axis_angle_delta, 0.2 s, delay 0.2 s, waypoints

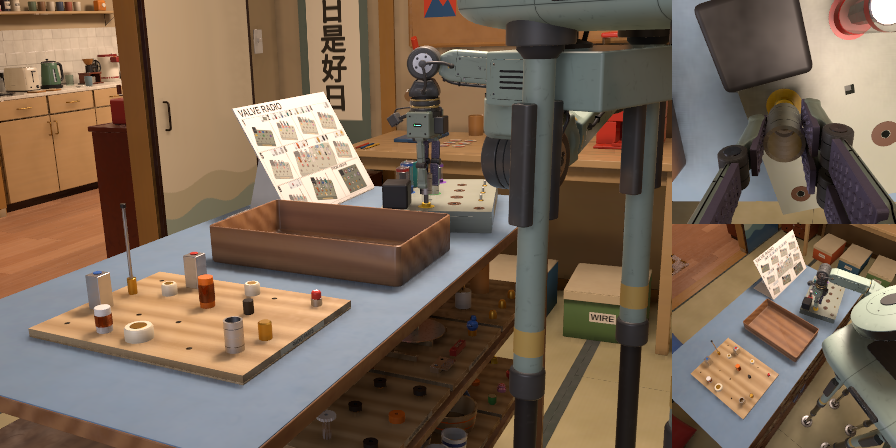R 601 -143 112, 0 0 -100, 38 -92 0, 25. Base. Camera -558 1004 439, 77 -59 -25, -62 -78 -4

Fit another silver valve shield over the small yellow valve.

position: 0.0 0.0 -3.1; rotation: -0.45 0.86 -0.26 0.1; gripper: 0.0
base: 0.0 0.0 0.0
